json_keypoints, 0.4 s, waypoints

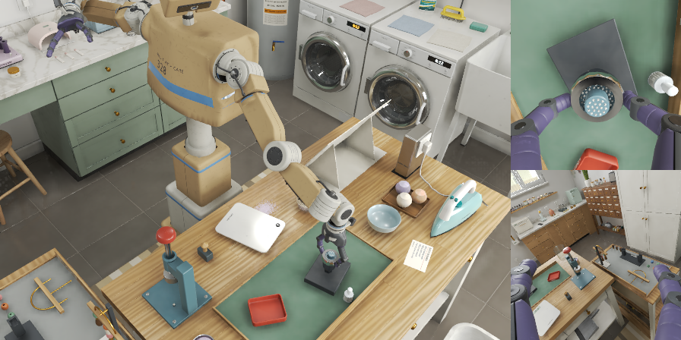R 360 -183 619, 56 79 -27, 71 -62 -33, 126, tips 0 -74 146, 0 74 147. L 76 734 108, 0 0 -100, 11 99 0, 51, tips 0 35 146, 0 -33 146. Base. Camera 971 1247 1392, -53 -51 -67, -70 71 2
{"right": {"points": [292.9, -277.4, 651.2, 307.7, -137.9, 643.5, 411.7, -228.2, 594.7], "thumb": [0.0, -74.4, 146.1], "index": [0.0, 73.6, 146.7]}, "left": {"points": [75.3, 734.0, 228.2, 79.4, 769.0, 108.0, 71.7, 698.3, 108.3], "thumb": [0.0, 35.3, 145.9], "index": [0.0, -32.5, 146.4]}, "base": [0.0, 0.0, 0.000]}

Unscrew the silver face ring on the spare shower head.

{"right": {"points": [292.1, -278.3, 651.0, 306.9, -138.8, 643.5, 411.0, -229.0, 594.7]}, "left": {"points": [72.7, 734.1, 228.1, 78.3, 772.3, 107.9, 67.3, 694.6, 108.3], "thumb": [0.0, 39.9, 145.9], "index": [0.0, -37.1, 146.6]}, "base": [-0.1, -0.1, 0.000]}
